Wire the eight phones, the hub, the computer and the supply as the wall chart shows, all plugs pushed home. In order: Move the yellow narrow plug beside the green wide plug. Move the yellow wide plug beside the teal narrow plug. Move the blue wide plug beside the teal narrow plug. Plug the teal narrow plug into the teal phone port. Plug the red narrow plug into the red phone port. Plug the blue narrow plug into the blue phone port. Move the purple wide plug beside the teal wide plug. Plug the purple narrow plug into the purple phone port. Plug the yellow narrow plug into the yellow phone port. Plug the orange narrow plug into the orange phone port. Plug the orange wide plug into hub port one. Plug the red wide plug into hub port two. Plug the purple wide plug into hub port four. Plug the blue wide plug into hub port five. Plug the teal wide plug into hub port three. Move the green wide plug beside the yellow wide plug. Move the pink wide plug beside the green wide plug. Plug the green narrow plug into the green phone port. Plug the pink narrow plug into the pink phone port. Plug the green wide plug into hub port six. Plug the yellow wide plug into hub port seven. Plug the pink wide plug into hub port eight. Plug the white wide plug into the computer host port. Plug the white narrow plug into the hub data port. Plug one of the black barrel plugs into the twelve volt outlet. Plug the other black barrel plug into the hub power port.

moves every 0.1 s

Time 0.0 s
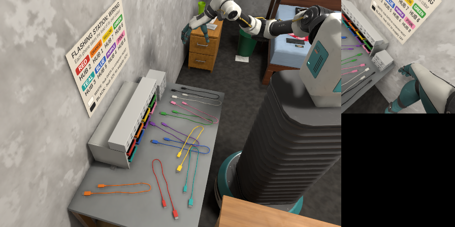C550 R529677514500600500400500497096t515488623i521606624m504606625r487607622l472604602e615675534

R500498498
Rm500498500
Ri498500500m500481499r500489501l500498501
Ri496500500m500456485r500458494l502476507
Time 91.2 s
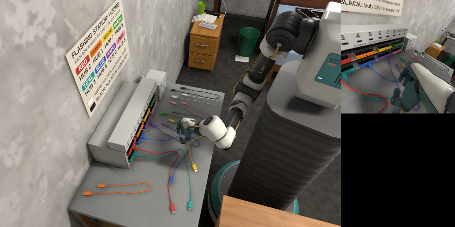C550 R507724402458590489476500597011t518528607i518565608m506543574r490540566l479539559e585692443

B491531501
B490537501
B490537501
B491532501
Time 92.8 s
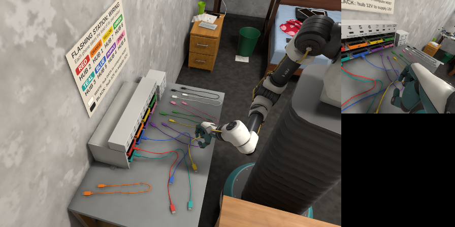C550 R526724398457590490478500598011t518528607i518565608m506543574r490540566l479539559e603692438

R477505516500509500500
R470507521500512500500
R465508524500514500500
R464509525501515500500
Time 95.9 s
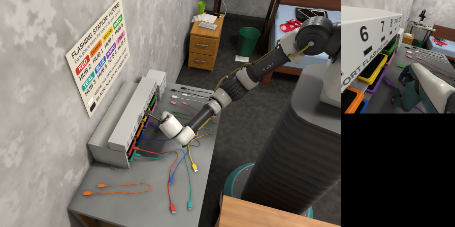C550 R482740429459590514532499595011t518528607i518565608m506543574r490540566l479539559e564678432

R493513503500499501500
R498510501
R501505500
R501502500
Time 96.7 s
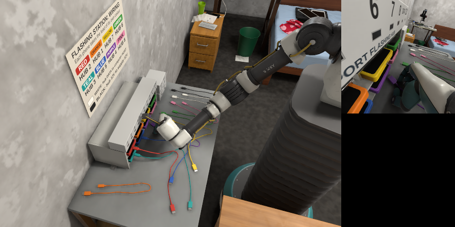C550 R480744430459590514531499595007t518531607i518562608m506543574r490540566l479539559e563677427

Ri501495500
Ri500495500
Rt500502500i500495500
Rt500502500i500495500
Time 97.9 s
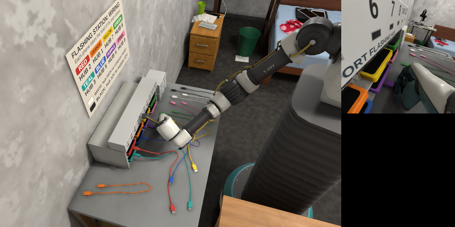C550 R480744430459590514531499595000t517537607i520551608m506544572r490540564l479539557e563677427

Rm500500497r500500497l501501497
Rt503521486m500500497r500500497
Rm500500497r500500497l500500498
Rm500500497r500500497l500500498
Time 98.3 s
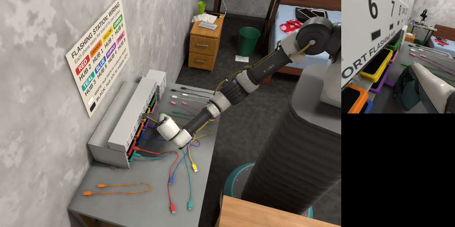C550 R480744430459590514531499595000t517537607i519551608m507544568r490540561l479540555e563677427

hold
Rm500500497r500501497l500501498
hold
Rm500500497r500501498l500501498
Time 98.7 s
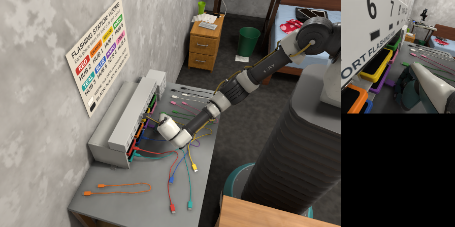C550 R480744430458590514531500595000t517537607i519551608m507544565r490541558l478541552e563677427

hold
R501500499
R501496499m500501499r500501499l500501499
R503490497500499500500
R507484493500495500500t503520487i504482486r500501499
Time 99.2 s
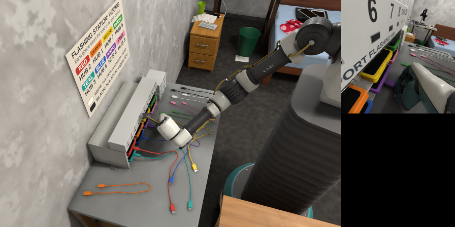C550 R480743430458590514531500595000t517537607i519551608m507545563r490542556l478542551e563678429

R511481489500492500500t502515490i503486490m500501499r499501499
R514479487500490500500t502511493i502489493
R514479486500489500500t503514491i503487491r500501499
R514481486500489500500t503516490i503486489r500501500
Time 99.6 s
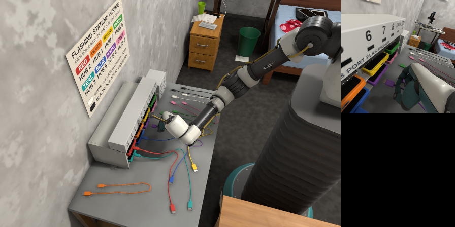C550 R484736425457590509519500598000t517537607i520551608m507545562r490543556l478542551e567678439

R511484488500491500500t503518489i504484488
R508487491500493500500t503519487i504482486m500500501
R505491494500496500500i504483487
Rt502515491i503486490m499500500r500500499
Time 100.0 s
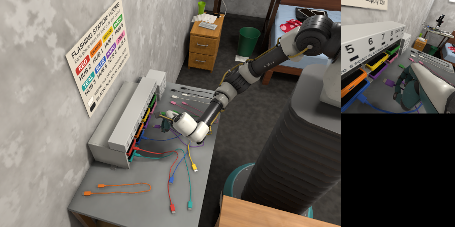C550 R489730420456590503507500600000t517537607i519551608m507545563r490543556l478542551e569678444

Rt502511493i502490493m500500499
hold
R501498499
R503498496500498500500m500500501
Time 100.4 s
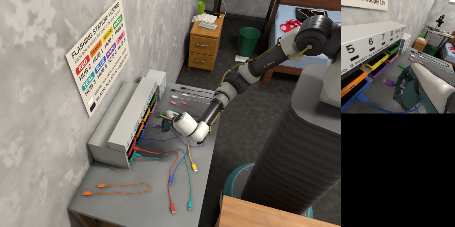C550 R489730420456590503507500600000t517537607i520551608m507545562r490543555l478542550e569678444

R505497491500493500500
R508497484500488500500
R511496479500483500500
R514496475500481500500
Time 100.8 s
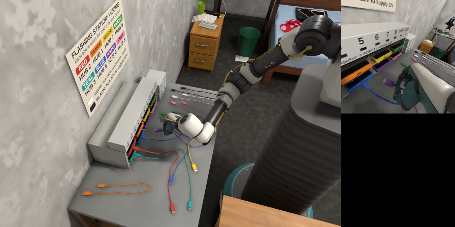C550 R491729414456590496491500600000t517537607i520551608m507545563r490543555l478542550e573680445

R514496473500480500500
R514496473500480500500
R513496473500479500500
R513496474500480500500
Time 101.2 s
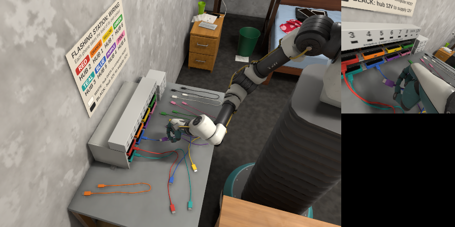C550 R497728403460590484462500593000t517537607i520551608m507545563r490543555l478542550e579683447

R514496473500480501500
R518498472500479500500
R524501472500479500500
R530504471499480500500
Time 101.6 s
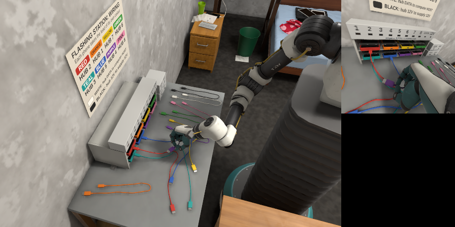C550 R503728392465590474439499580000t517537607i520551608m507545563r490543555l478542550e587686447

R535507471499481500500t502512493i502489492r500500501
R535508468500479500500t502511494i502490493
R530507465500477500500t502513492i502488491
R524504461499475500500t502511494i502490493
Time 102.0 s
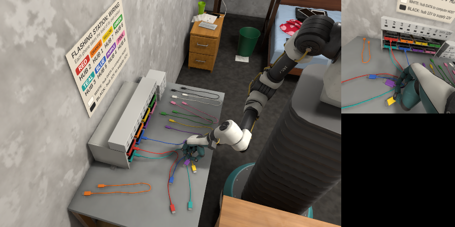C550 R517731379475590465419499558000t517537607i519551608m507545563r490543556l478542551e601690444

R519503459499474500500t502513492i503488491
R515504460499475500500t503515491i503486490
R512508465500478500500t502517489i503485488
R509513474500483500500t503519488i504483487
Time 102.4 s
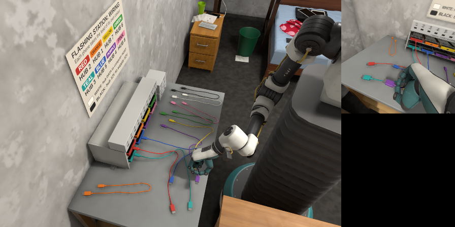C550 R526734361490590458402499522000t517537607i519551608m507545563r490543556l478542551e606692438

R504520486499491499500t503520486i504482485
R501522494t504521485i505481484
R500520499500499500500t503520486i504482485
R500513500t502516490i503485489m500500499r500501499
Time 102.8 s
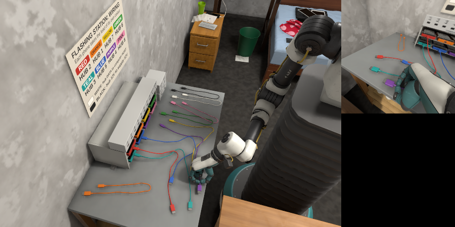C550 R527743357494590457401500513000t517537607i519551608m507545563r490543556l478542551e607693436

Rt502511493i502489493
R501500499i502490493
hold
Rm500500501
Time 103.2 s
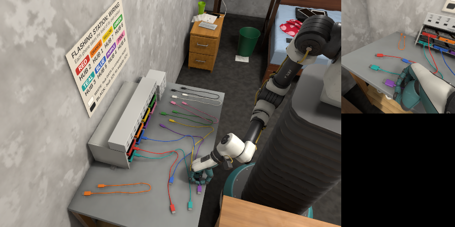C550 R527744357494590457401500513000t517537607i519551608m507545562r490544555l478542550e607693435

hold
hold
R500500500
hold
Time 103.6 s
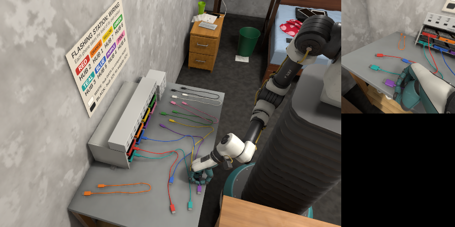C550 R527744357494590457401500513000t517537607i519551608m507545563r490544555l478542550e607693436

hold
hold
R500499499t501510494i502491494r500499501l500499501
Rt500503497i500500497m500499504r500498504l501498502
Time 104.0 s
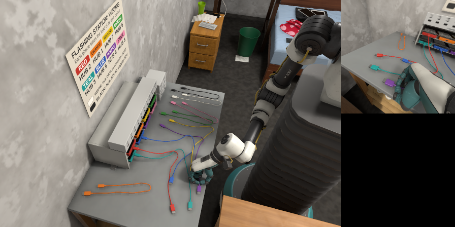C550 R527744357494590457401500513000t517537607i519551608m507545563r490544556l478542551e607693436

R501498499t500495500i499510499m500497506r500497508l500499505
R501497499t500492500i498514500m500499509r500498508l501498507
R501493499t500491501i498512501l501499506
R501489499500501500500m500500505
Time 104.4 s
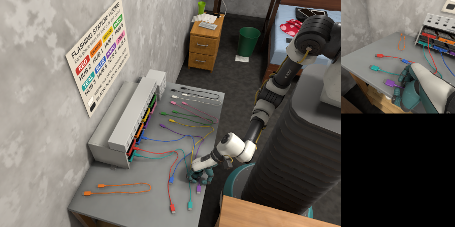C550 R527743357494590457401500513010t517529607i517565608m507544572r490540565l479539558e607693436

R500479499500503500500i500501500r500500502
R500471499500506500500r500500501l500500501
R495471500500514500500
R490476502500522500500
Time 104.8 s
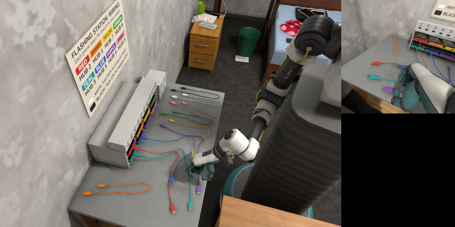C550 R525732358488590458404500528011t517528607i518565608m507543574r490540566l479539560e607693434

R486480502500526500500
R484483502501526500500
R484485503501526500500
R483484503500527501500
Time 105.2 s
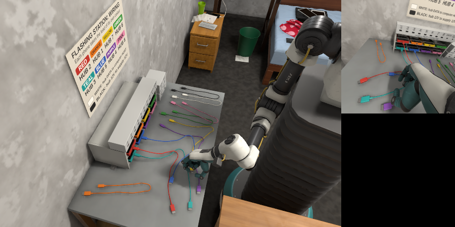C550 R518726360473590466421500562011t517528607i518565608m507543574r490540566l479539560e604694423

R483484503500527501500
R484484503501526500500
R486486503501523500500
R488487502500520500500
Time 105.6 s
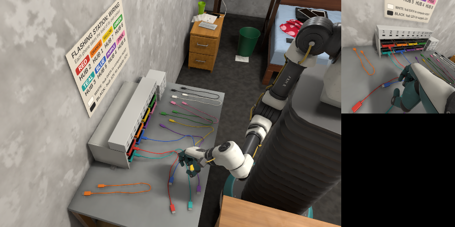C550 R511720361462590477448500585011t517528607i518565608m507543574r490540566l479539560e596692411

R491490501500515500500
R495493501501510500500
R498496501
R500497500500501500500
